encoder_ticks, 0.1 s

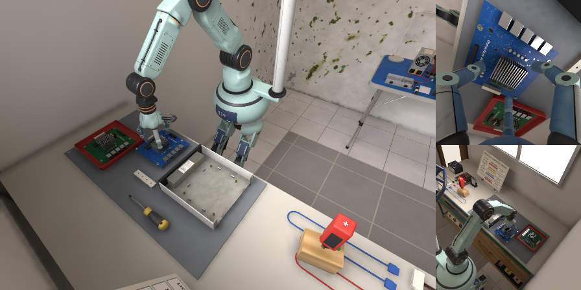R joints 5 25 102 1 45 -6, 478 -40 76, 0 0 -100, 100 0 0, 90, tips 0 -53 146, 46 27 146, -46 27 146. Torso joints 261. Base. Camera 823 570 703, -54 -44 -72, -61 79 -3
2103,2333,3205,2063,2556,1984,90,0,-53,146,46,27,146,-46,27,146,261,0,0,2048

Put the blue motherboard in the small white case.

2102,2352,3213,2064,2528,1983,89,0,-52,146,46,26,146,-46,27,146,261,0,0,2048
